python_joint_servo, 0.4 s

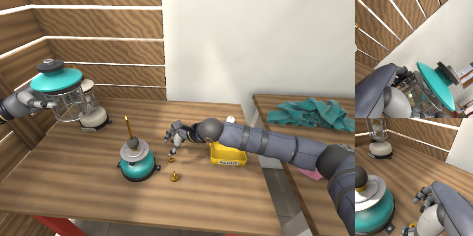R joints 60 42 -76 104 47 -46 72, 559 -47 851, -6 50 -87, 99 12 0, 34, tips 15 13 124, 15 80 125, 7 44 74, -10 40 66, -21 39 59. L joints 43 53 -27 82 142 -59 16, 574 235 1109, -26 -97 0, -96 26 -6, 73, tips 15 -3 124, 21 -91 125, 4 -91 125, -13 -89 122, -28 -91 108. Torso joints 648. Base. Head -9 41. Camera 134 -13 1367, 74 -12 -66, -16 -99 0
right.servo_j([1.055, 0.725, -1.329, 1.823, 0.825, -0.811, 1.258])
right.gripper.move(0.034)
right.move_thumb(0.015, 0.013, 0.124)
right.move_index(0.015, 0.080, 0.125)
right.move_middle(0.007, 0.044, 0.074)
right.move_ring(-0.010, 0.040, 0.066)
right.move_little(-0.021, 0.039, 0.059)
left.servo_j([0.755, 0.922, -0.466, 1.433, 2.474, -1.033, 0.271])
left.gripper.move(0.073)
left.move_thumb(0.015, -0.003, 0.124)
left.move_index(0.021, -0.091, 0.125)
left.move_middle(0.004, -0.091, 0.125)
left.move_ring(-0.013, -0.089, 0.122)
left.move_little(-0.028, -0.091, 0.108)
torso.move(0.648)
base.move(0.000, 0.000, 0.000)
head.move(-0.161, 0.715)

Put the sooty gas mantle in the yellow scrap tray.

right.servo_j([1.203, 0.647, -1.295, 1.873, 0.907, -0.984, 1.325])
right.move_thumb(0.016, 0.013, 0.124)
left.servo_j([0.755, 0.923, -0.466, 1.437, 2.475, -1.031, 0.273])
left.gripper.move(0.058)
left.move_thumb(0.019, -0.049, 0.115)
left.move_index(0.021, -0.065, 0.124)
left.move_middle(0.004, -0.078, 0.124)
left.move_ring(-0.012, -0.082, 0.122)
left.move_little(-0.027, -0.088, 0.109)
head.move(-0.159, 0.715)
